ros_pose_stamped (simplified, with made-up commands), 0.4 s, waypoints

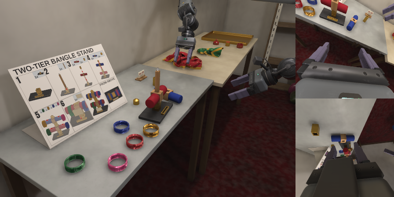R 404 -192 158, 46 36 -81, -61 80 1, 57. L 399 158 137, 44 -68 -58, -77 -63 15, 94. Base. Camera 1106 710 532, -43 -77 -47, -88 48 1
right_pose: {position: {x: 0.4045, y: -0.1923, z: 0.1580}, orientation: {x: -0.303, y: 0.902, z: 0.101, w: 0.290}}
right_gripper: {position: 0.0568}
left_pose: {position: {x: 0.3988, y: 0.1583, z: 0.1375}, orientation: {x: 0.817, y: -0.349, z: 0.382, w: 0.256}}
left_gripper: {position: 0.0940}
base: {forward: 0.0000, left: 0.0000, turn_left: 0.000}

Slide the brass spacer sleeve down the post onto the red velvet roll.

right_pose: {position: {x: 0.4084, y: -0.1934, z: 0.1589}, orientation: {x: -0.304, y: 0.902, z: 0.100, w: 0.291}}
left_pose: {position: {x: 0.4028, y: 0.1575, z: 0.1387}, orientation: {x: 0.816, y: -0.350, z: 0.383, w: 0.255}}
base: {forward: 0.0898, left: -0.0196, turn_left: -0.002}
